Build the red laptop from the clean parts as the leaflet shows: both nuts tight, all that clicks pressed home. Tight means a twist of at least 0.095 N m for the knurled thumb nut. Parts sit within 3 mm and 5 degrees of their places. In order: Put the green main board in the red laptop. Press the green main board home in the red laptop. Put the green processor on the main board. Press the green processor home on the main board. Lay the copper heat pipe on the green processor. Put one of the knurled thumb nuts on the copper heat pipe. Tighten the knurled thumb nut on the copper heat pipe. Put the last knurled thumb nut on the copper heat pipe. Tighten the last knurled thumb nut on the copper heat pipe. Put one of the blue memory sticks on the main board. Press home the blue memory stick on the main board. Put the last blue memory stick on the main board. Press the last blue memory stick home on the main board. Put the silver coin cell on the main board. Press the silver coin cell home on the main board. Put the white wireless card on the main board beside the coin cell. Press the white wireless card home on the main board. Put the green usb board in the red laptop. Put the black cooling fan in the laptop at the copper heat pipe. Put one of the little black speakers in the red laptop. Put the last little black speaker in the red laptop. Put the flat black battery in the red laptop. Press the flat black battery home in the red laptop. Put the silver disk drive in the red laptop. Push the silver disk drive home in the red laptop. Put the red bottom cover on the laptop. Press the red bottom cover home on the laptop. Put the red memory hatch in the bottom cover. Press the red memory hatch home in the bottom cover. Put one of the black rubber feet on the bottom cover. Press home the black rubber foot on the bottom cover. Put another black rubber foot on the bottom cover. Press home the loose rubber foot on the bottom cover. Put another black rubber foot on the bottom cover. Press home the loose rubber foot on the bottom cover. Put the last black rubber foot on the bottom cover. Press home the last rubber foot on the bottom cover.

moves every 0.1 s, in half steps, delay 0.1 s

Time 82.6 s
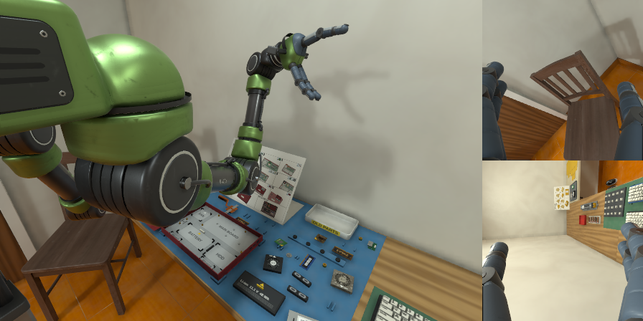C524 R549497391552525418474596513126t500425646i512574647m488574647e499572394 L340568505451532581571568516126t500575645i512426647m488426647e363612414

R502444496e500444500 L501442498e502444501
R502446496e500444500 L502442496e502444501
R502446496e500446500 L502444496e503446499
R500444496e500444500 L500442496e502444501
R500444496e500442500 L500442496e502444501
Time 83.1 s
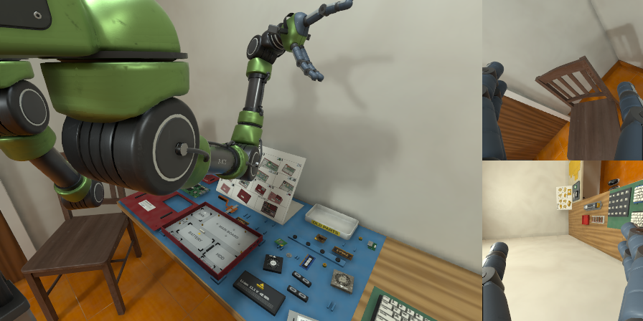C524 R550485391552525418474596513126t500425646i512574647m488574647e499561394 L340555505451532581571568516126t500575645i512426647m488426647e363601414

R500444496e500444500 L500442496e502444501
R500446496e500444500 L501444498e503446499
R502444496e502442501 L501442498e502444501
R502444496e500442500 L501444498e502444501
R502442496e502442501 L502440496e501444503
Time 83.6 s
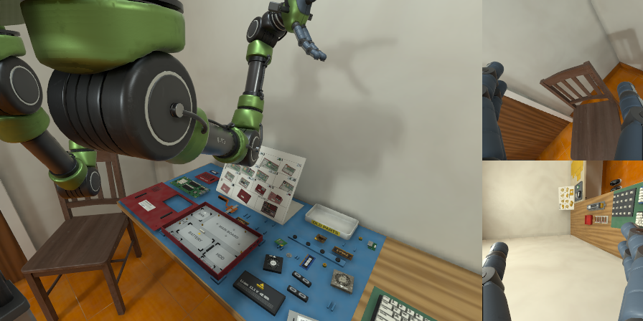C524 R550475391552525418474596513126t500425646i512574647m488574647e499549394 L340545505451532581571568516126t500575645i512426647m488426647e363590414

R500444496e500444500 L500442496e502444501
R500442496e500442500 L500442496e502444501
R500442496e500442500 L500442496e502444501
R500442496e502442501 L500442496e501444503
R502446496e500446500 L502444496e502446501
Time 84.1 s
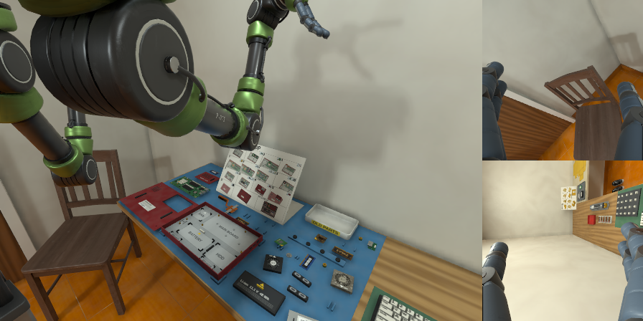C524 R549462391552525418474596513126t500425646i512574647m488574647e499538394 L340533505451532581571568516126t500575645i512426647m488426647e363578414

R502448496e500446500 L501444498e502446501
R502446496e500444500 L501444498e502444501
R500444496e500442500 L500442496e502444501
R500442496e500442500 L500442496e502444501
R500444496e500444500 L500442496e502444501
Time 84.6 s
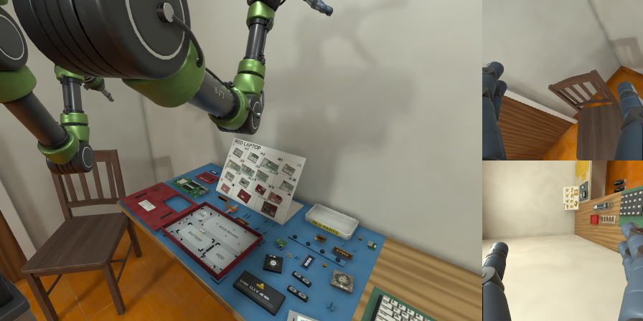C524 R549451392552525418474596513126t500425646i512574647m488574647e499527394 L340521505451532581571568516126t500575645i512426647m488426647e363567414

R501446494e500444500 L500444496e502444501
R501446494e500444500 L502444496e502444501
R502446496e500444500 L502444496e502444501
R502446496e500446500 L502444496e503446499
R502452496e499450497 L500450496e503448495
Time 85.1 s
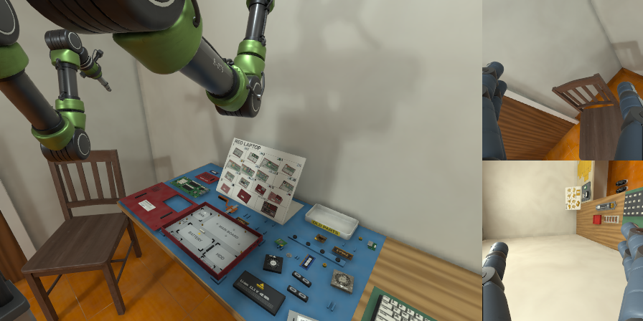C524 R550441392552525418474596513126t500425646i512574647m488574647e498515394 L340511505451532581571568516126t500575645i512426647m488426647e363556414

R500460496e500456496 L500458496e504454491
R500468496e499466497 L500468496e504464493
R501478494e501476498 L501476498e504474497
R500486496 L501484498
hold
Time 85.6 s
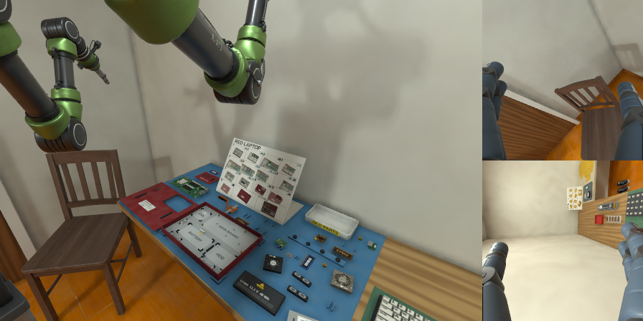C524 R549435391552525418474596513126t500425646i512574647m488574647e498509393 L340505505451532581571568516126t500575645i512426647m488426647e363549413

R502496496
hold
hold
hold
R513480495491494487500 L526512493497500492500
R530462499478486471500 L552526490495502482500
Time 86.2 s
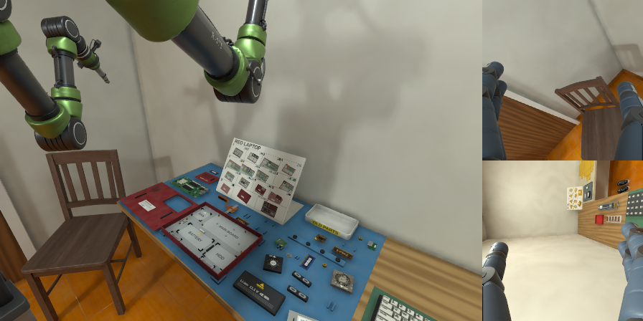C524 R550435392552524418475596513126t500425646i512574647m488574647e498509393 L340505505451532581571568516126t500575645i512426647m488426647e364549413

R543444508465476458500 L584544483492504471500
R549434518454468453500 L604554480490506466500
R547434532448462452500 L614560472487506462500
R540438545443458452500 L617562466485506462500
R533452561441454457500 L614560458481506462500
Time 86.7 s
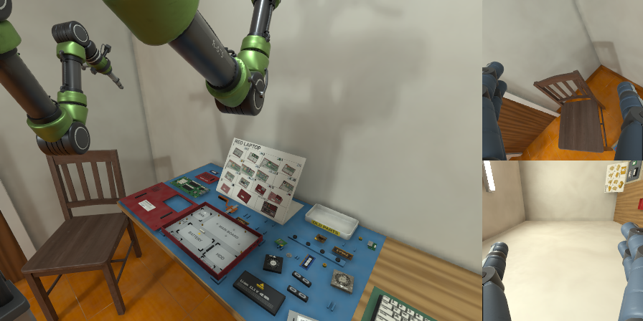C524 R559421397570481431508598481126t500425646i512574647m488574647e500519386 L361517501463549579586550509126t500575645i512426647m488426647e369552407

R525464571438450463500 L613560456480506463500
R517484582436450471500 L610558449477506464500
R512500588435448477500 L610558445475506465500
R509524594434448485500 L607556437474506467500
R506540592434452490500 L602552434473504469500
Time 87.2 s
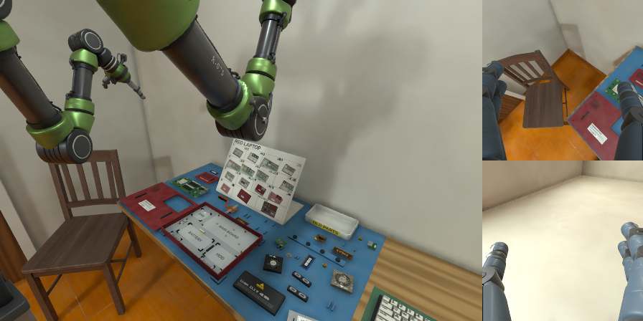C524 R563416413578446470537580452126t500425646i512574647m488574647e501531375 L382529493478566572595530501126t500575645i512426647m488426647e374555399

R502544572446462496500 L578540445478504476500
R498536548463474498500 L551526460486502484500
R495524529476482499500 L531516473489502490500
R494518521482488500500 L521510479493502492500
R496518518483490503500 L520510481492502494500
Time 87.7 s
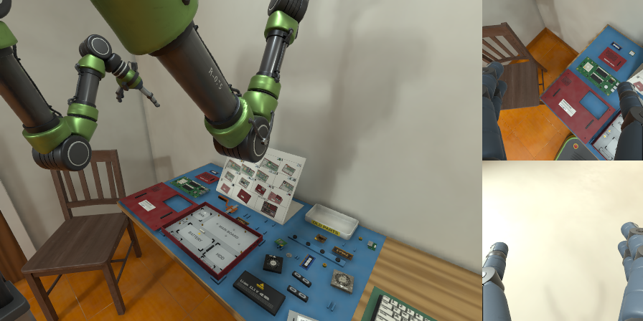C524 R564424427579439507552561440126t500425646i512574647m488574647e500537368 L396536483490577563599516496126t500575645i512426647m488426647e375556394

R498520517485490504500 L520510481494502495500
R499520515485490504500 L520510481494502495500
R499520515485490504500 L519508480495500493500
R498526517480488504500 L521508479493500492500
R494554530467482508500 L527512473491500491500
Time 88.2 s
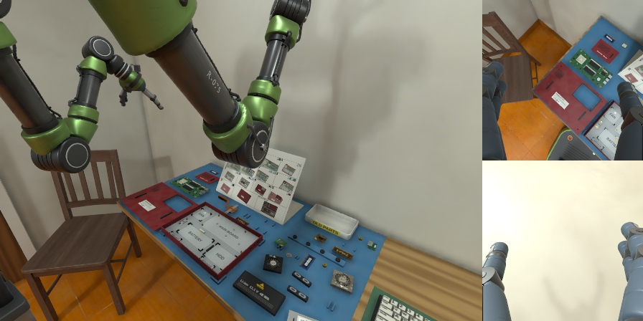C524 R564428431579442518555556437126t500425646i512574647m488574647e500539365 L400538480493580560599512495126t500575645i512426647m488426647e376557392

R493586541454474513500 L531516469488502492500
R491612545445472517500 L524512474490502493500
R490624538443472521500
R489632526444474524500
R488636516445476526500 L502500496
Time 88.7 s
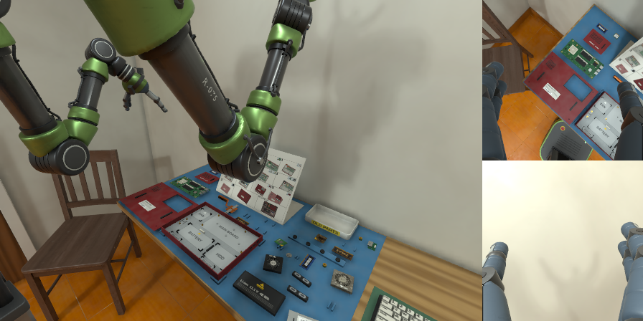C524 R562451441578464551562538431126t500425646i512574647m488574647e498545356 L405541475498584555600507493126t500575645i512426647m488426647e376557390

R487636505446480527500
R485636495448484528500
R484636483450486529500
R482634473450488529500
R479632465451490532500
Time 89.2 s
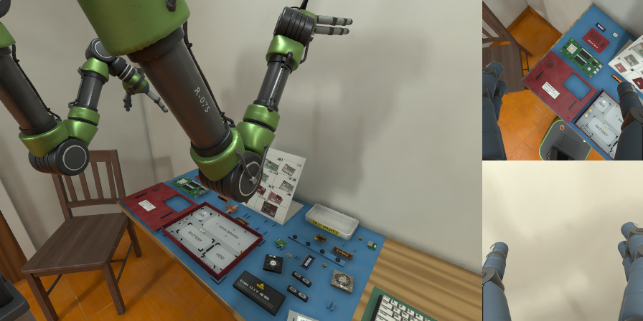C524 R559480441575501567565524427126t500425646i512574647m488574647e494550348 L405541476498584554600507493126t500575645i512426647m488426647e376557390

R477628455453494532500
R476626448453496532500
R474622440454498531500
R472616435454498531500
R469614427455500532500
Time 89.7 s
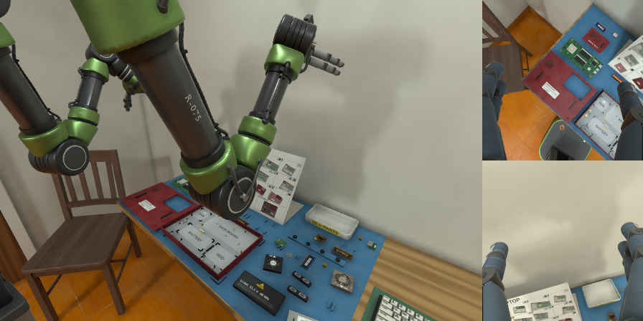C524 R555504432569535564563514424126t500425646i512574647m488574647e490553340 L405541476498584555600507493126t500575645i512426647m488426647e376557390

R466608421455502532500
R464604415455504532500
R462598410456504530500
R460592405456506530500
R460582405459506529500
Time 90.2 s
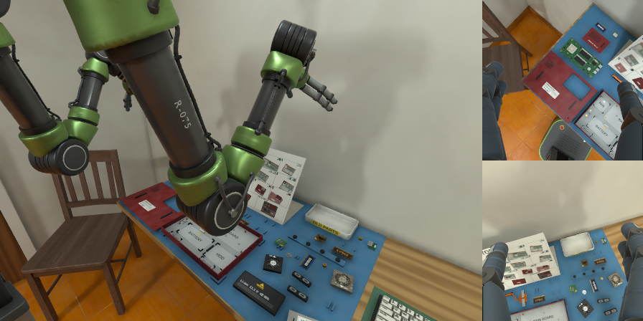C524 R548527415559566547560503420126t500425646i512574647m488574647e485556333 L405541476498584555600507493126t500575645i512426647m488426647e376557390

R462570410463508526500
R469554427470506521500
R477536446477506515500
R486520469
R492508485
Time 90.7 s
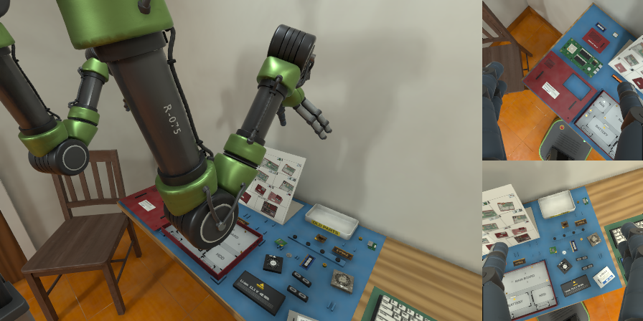C524 R541540399549583528557494418126t500425646i512574647m488574647e482557330 L405541475498584555600507493126t500575645i512426647m488426647e376557390

hold
hold
R499498497
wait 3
R498498499
L496500498
hold
R498498499
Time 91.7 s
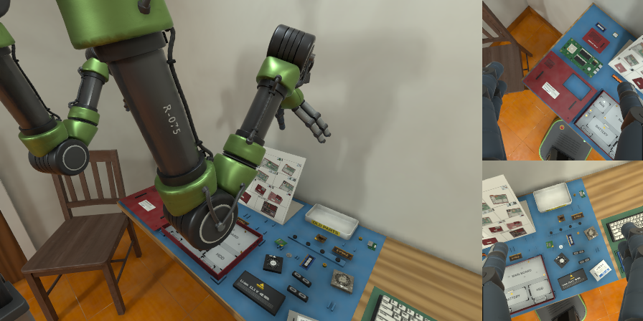C524 R541541398548584526556493418126t500425646i512574647m488574647e482557330 L405541476498584555600507493126t500575645i512426647m488426647e376557390

hold
L499498497
hold
B504503496
B514509487
B527517475
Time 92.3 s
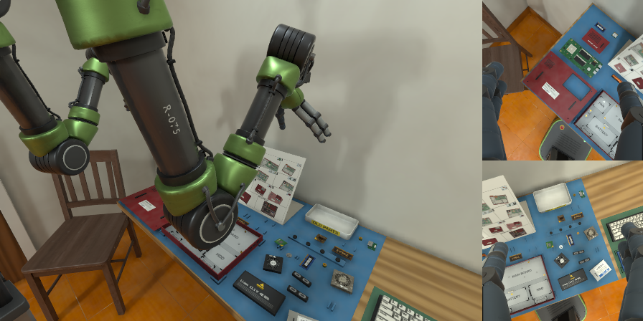C524 R542540398549584525554494416126t500425646i512574647m488574647e482557332 L409540478499583555599507491126t500575645i512426647m488426647e377557394

B538523464
B545528457
B547529456
B544527459
B536522466
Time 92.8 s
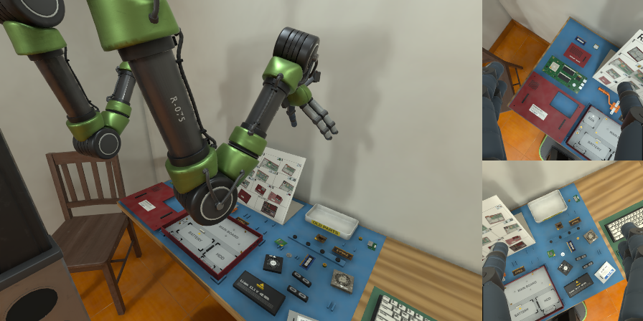C524 R552541408552584516541492409126t500425646i512574647m488574647e483557348 L433542509508584553597507475126t500575645i512426647m488426647e388557425

B525515476
R497496479 B511507488
hold
hold
hold
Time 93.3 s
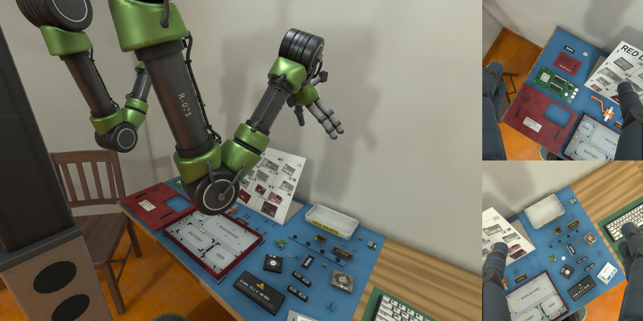C524 R554540406553584515538493408126t500425646i512574647m488574647e483557351 L438540510509584554596507472126t500575645i512426647m488426647e391557433

hold
hold
hold
hold
hold
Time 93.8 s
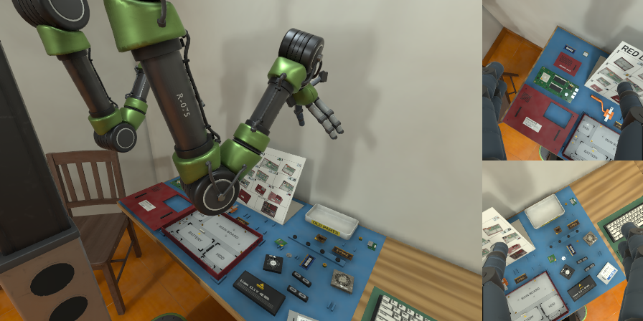C524 R555541408552584515538493408126t500425646i512574647m488574647e483557352 L438541512509584554596507472126t500575645i512426647m488426647e392557433

hold
hold
hold
hold
hold
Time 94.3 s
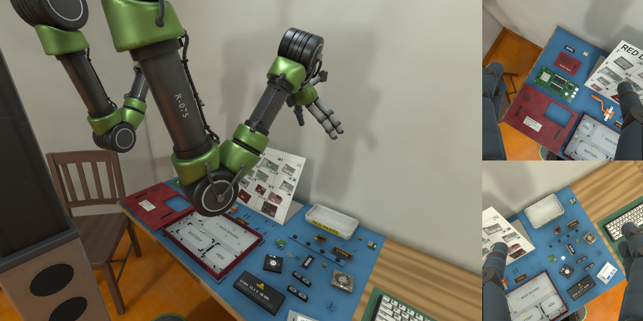C524 R554541407553584515538493408126t500425646i512574647m488574647e483557352 L438541510509584554596507472126t500575645i512426647m488426647e392557433

B503504500
L497498496 B510513500
B519524500
B527533500
B533540500
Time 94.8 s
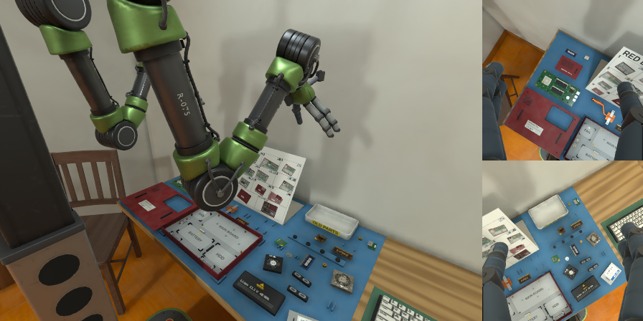C524 R553540416552584516538494408126t500425646i512574647m488574647e481557363 L436540520509583554596507472126t500575645i512426647m488426647e390557445

B537546499
B539549499
B539548499
B536545500
B532540500
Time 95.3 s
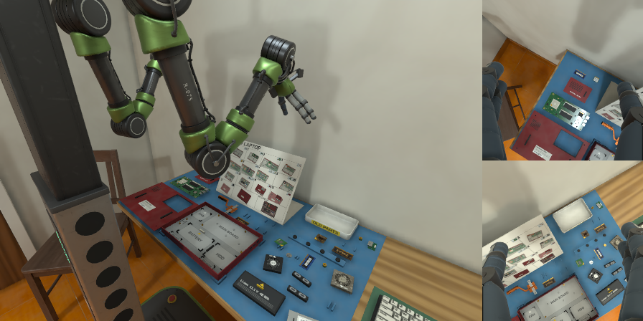C524 R547541451553584515538493408126t500425646i512574647m488574647e476557395 L431541555509584553596507472126t500575645i512426647m488426647e385557477

R499498488 B527534500
B521525500
B512515500
hold
hold
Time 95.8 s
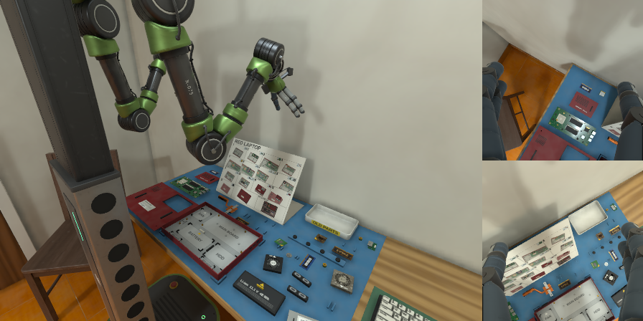C524 R544541466553584515538493408126t500425646i512574647m488574647e473557410 L428541570510584553596507472126t500575645i512426647m488426647e382557492

hold
hold
hold
hold
hold
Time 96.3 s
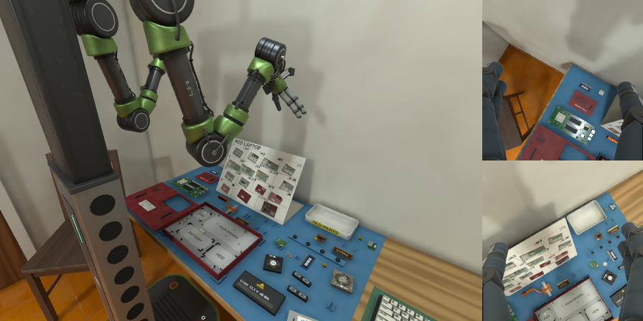C524 R545541464552584515538493408126t500425646i512574647m488574647e473557410 L429541569509584554596507472126t500575645i512426647m488426647e382557492

hold
hold
hold
hold
hold
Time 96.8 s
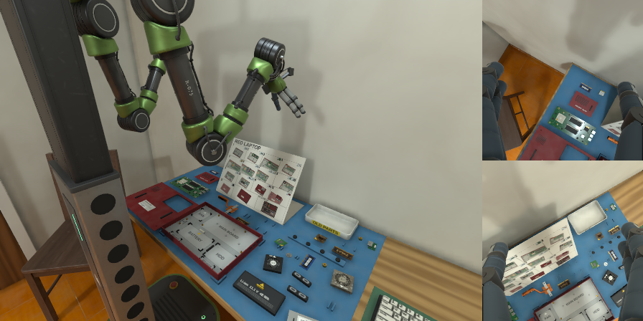C524 R545541464553584515538493408126t500425646i512574647m488574647e473557410 L429541568509584554596507472126t500575645i512426647m488426647e382557492

hold
R501514485 L493522496t500498500i500502500m500502500
R504532464499504502500 L484546492498498499500t500490500i500510500m500510500
R510554436499512506500 L473580482496496500500t500488500i500512500m500512500
R515572416497520510500 L464604478493496501500t500489500i500511500m500511500
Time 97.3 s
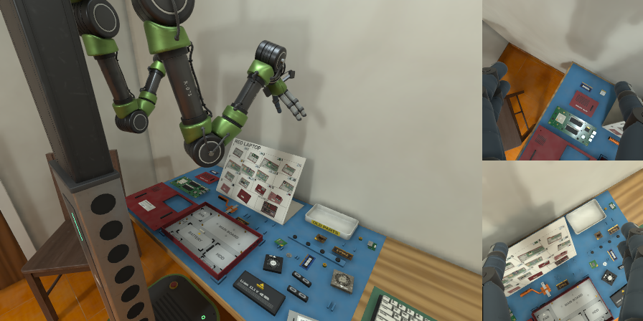C524 R546545460552584514536493407126t500425646i512574647m488574647e470558407 L427547568509584553596507473114t500567646i512435647m488435647e379558486

R517584402498526513500 L461622476490494502500t500489500i500511500m500511500
R519592398497532514500 L459632475488494501500t500489500i500511500m500511500
R522596397498534517500 L458636477487492500500t500489500i500511500m500511500
R522596397497538519500 L458638477487492500500t500489500i500511500m500511500
R522596397499538520500 L458636477487492500500t500489500i500511500m500511500
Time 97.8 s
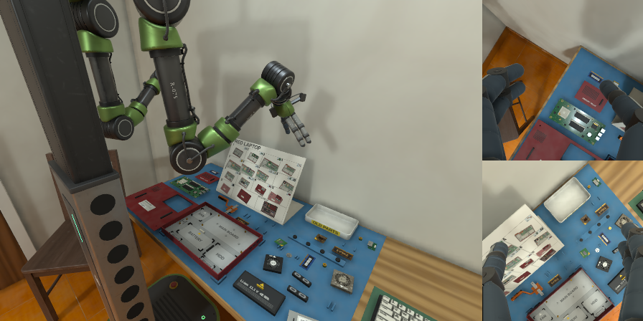C524 R550564440544590503516495401126t500425646i512574647m488574647e459559400 L419574563506589546597505477082t500550646i512451647m488451647e372559468

R520596396499540520500 L459636475484494501500t500489500i500511500m500511500
R521594394502540519500 L458636477484492501500t500489500i500512500m500512500
R519594393502542519500 L458636477485492499500t500489500i500512500m500512500
R521594394504542520500 L458638477485492499500t500496499i500503499m500503499
R521596394504542520500 L458638477485492499500t500483496i500513498m500513498
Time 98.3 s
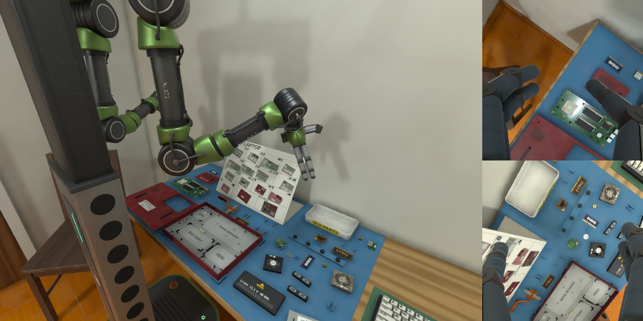C524 R554584418530595493488497401126t500425646i512574647m488574647e455559399 L411602559504593536598503481051t500535646i512467647m488467647e370558459

R522596393506540519500 L458638477485492499500t500497499i500503499m500503499
R522596393506540519500 L458634477485494499500t500484496i500513498m500513498
R521594394507540517500 L461626476485504499500t500504502i500498501m500498501
R521594394507540517500 L467612477488518501500
R521594394510540516500 L477588480492542503500
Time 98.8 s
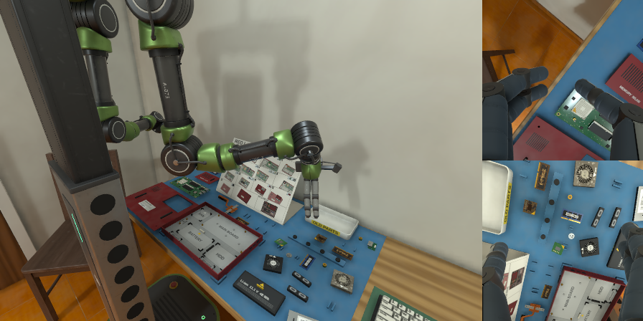C524 R559604397514599492461498408126t500425646i512574647m488574647e460559399 L403629554505596526598500481038t500527645i512473646m488473646e372558459

R519596393510538516500 L486564482496564504500
R520596392511536514500 L495544484499578506500t500501500
R519594393510534512500 L499534484502586505500
R519588398508530511500 L503528484502588505500
R516580410507524508500 L507524481501588507500
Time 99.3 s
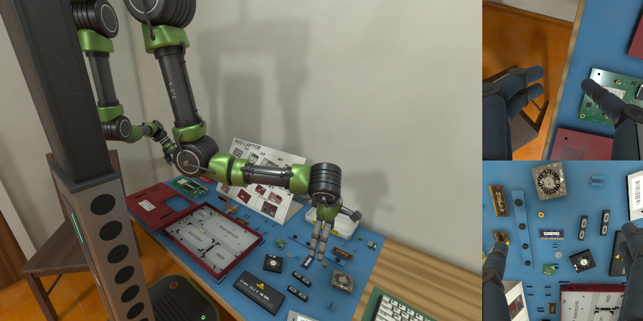C524 R564623375502600498439500421126t500425646i512574647m488574647e471558393 L402640551513597521576504435043t500531646i512470647m488470647e373559469

R510562429504516504500 L510520480503588508500
R506542452 L512516481505586509500
R503522472 L513512482505586509500
L513510482504586511500
L515508483504588511500
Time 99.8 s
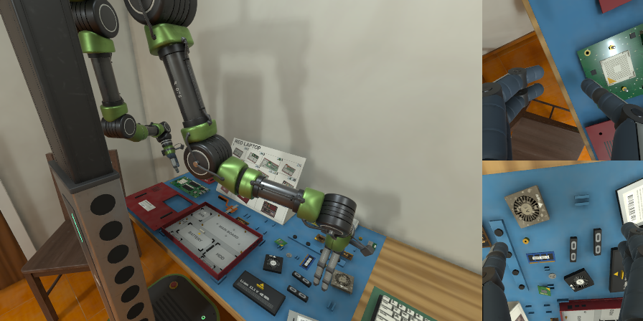C524 R565632365500600500434500425126t500425646i512574647m488574647e478556389 L405643546518598513518510402043t500531646i512470647m488470647e374559476

L515506483504588511500
L515504483504588511500
L517502484505586512500
L517500484505586512500
L517500484505586512500
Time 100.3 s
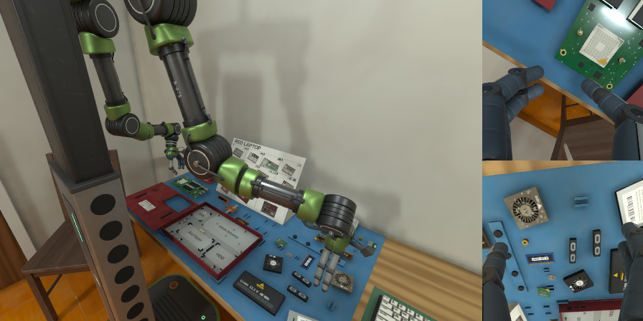C524 R565632365500600500434500425126t500425646i512574647m488574647e478556389 L409644543516599506457513411043t500531646i512470647m488470647e376559480

L517498484505586512500
L517498484505586512500
L517496484504588511500
L517498484504588511500
L517498484504588511500
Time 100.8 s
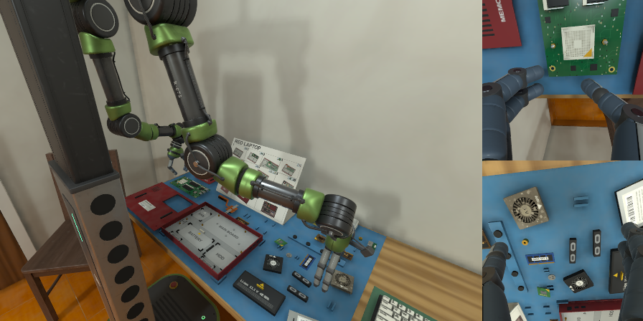C524 R565632365500600500434500425126t500425646i512574647m488574647e478556389 L412644540510599501412510453043t500531646i512470647m488470647e377559479

L515498483504586511500
L515496483505586509500
L517496484505586509500
L517496484503588508500
L517496484503588508500
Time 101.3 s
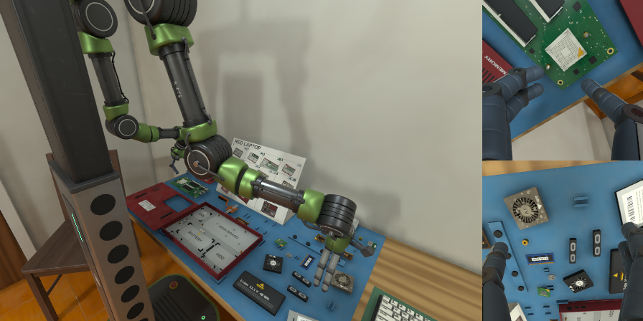C524 R565633365500600500434500425126t500425646i512574647m488574647e478556389 L416644537504600500400504507043t500531646i512470647m488470647e376559475

L515496483502588505500
L515496483502586505500
L515496483502586505500
L517496484503588504500
L516496481503588504500
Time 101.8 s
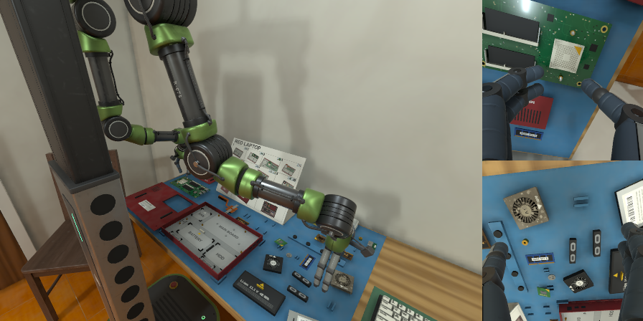C524 R565633365500600500434500425126t500425646i512574647m488574647e478556389 L420643533499600500427500569043t500531646i512470647m488470647e370559470

L516496481501588503500
L516496481501588503500
L516496481500588500500
L516496481500588500500
L517498479500586500500
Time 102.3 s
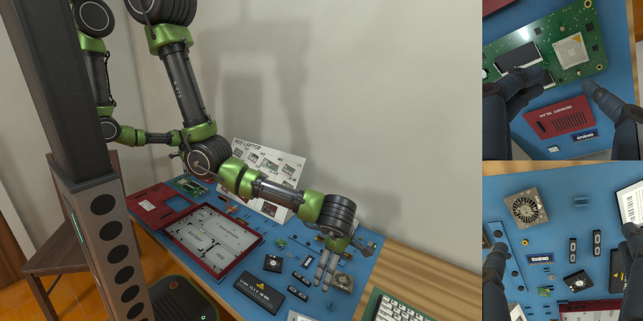C524 R565633365500600500434500425126t500425646i512574647m488574647e478556389 L423642530497600501475499597043t500531646i512470647m488470647e362558465

L517498479499586497500
L520498478499588497500
L518498478499588497500
L520500477499586497500
L518510478499580497500
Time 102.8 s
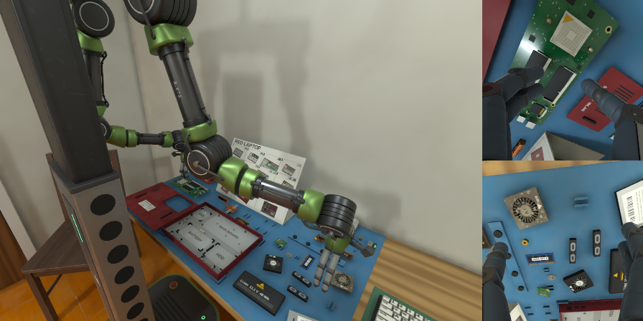C524 R565632365500600500434500425126t500425646i512574647m488574647e478556389 L428642524499600500542500591043t500531646i512470647m488470647e356557460

L519520480499572497500
L512530486499550497500
L505532494499530497500
L501524498
hold
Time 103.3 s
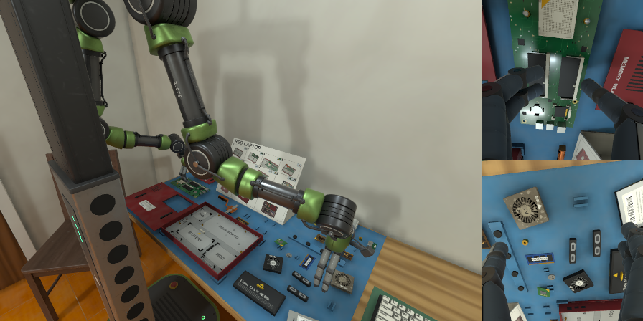C524 R565633365500600500434500425126t500425646i512574647m488574647e478556389 L430647522500600500565500576043t500531646i512470647m488470647e357557460

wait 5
R497498501 L497500501
hold
hold
R497498501 L498508499
L500514500
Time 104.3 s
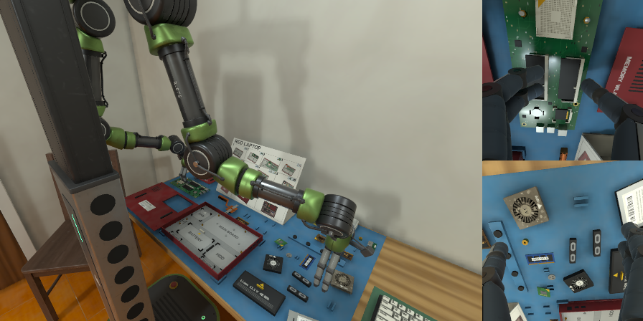C524 R565632365500600500434500425126t500425646i512574647m488574647e478556389 L430648522500600500566500575043t500531646i512470647m488470647e357557460

L500520500
L500518500
L498518499
L496512498
L496508498
